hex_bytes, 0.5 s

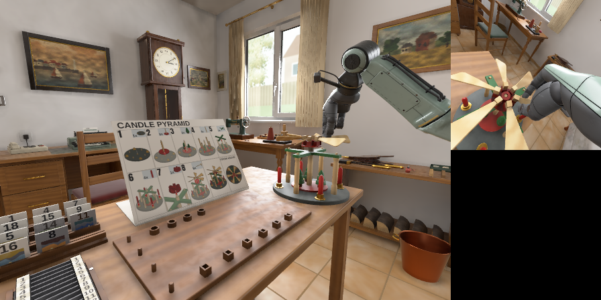R 354 69 730, -12 99 4, 29 -1 96, 6, tips 19 38 149, 21 74 151, 8 53 89, -13 48 80. Camera 273, 0 16 99, 100 1 0

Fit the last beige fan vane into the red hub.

7E37B48007D196B8A9F2B800800800800800800800800800800800800
